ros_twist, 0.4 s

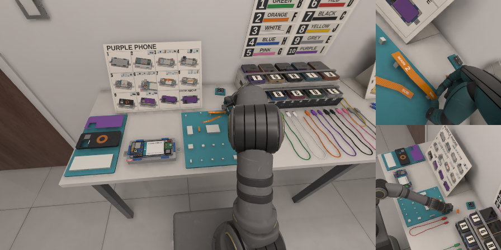R 574 -83 11, 0 1 -100, 100 5 0, 3, tips 14 26 91, 15 47 92, 6 37 60. Base. Head -5 48. Camera 18 152 556, 67 -6 -74, -9 -100 0

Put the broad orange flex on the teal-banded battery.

twist: {linear: {x: 0.000, y: 0.001, z: 0.027}, angular: {x: 0.00, y: 0.00, z: 0.00}}
gripper: {position: 0.001}
thumb: {thumb_x: 0.000, thumb_y: 0.000, thumb_z: 0.000}
index: {index_x: 0.000, index_y: 0.000, index_z: 0.000}
middle: {middle_x: 0.000, middle_y: 0.000, middle_z: 0.000}
cmd_vel: {linear: {x: 0.000, y: 0.000}, angular: {z: 0.000}}
head: {pan: 0.00, tilt: 0.00}
